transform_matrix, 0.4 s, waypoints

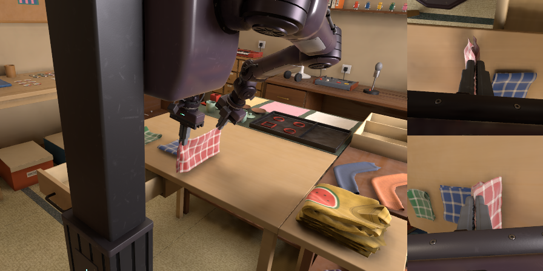R 526 147 911, 12 49 -86, 0 -87 -50, 3. L 308 152 912, -1 12 -99, 1 99 12, 3. Base. Camera -403 -441 1332, 75 54 -39, 60 -80 6
right matrix: 0.993 -0.003 0.119 0.526 -0.062 -0.869 0.492 0.147 0.102 -0.495 -0.863 0.911; gripper: 0.003
left matrix: -1.000 0.006 -0.005 0.308 0.005 0.992 0.122 0.152 0.006 0.122 -0.992 0.912; gripper: 0.003
base: 0.000 0.000 0.000

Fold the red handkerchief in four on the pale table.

right matrix: 0.995 0.000 0.103 0.525 -0.050 -0.872 0.486 0.122 0.090 -0.489 -0.868 0.894; gripper: 0.000
left matrix: -1.000 0.006 -0.004 0.306 0.005 0.987 0.162 0.126 0.005 0.162 -0.987 0.895; gripper: 0.000
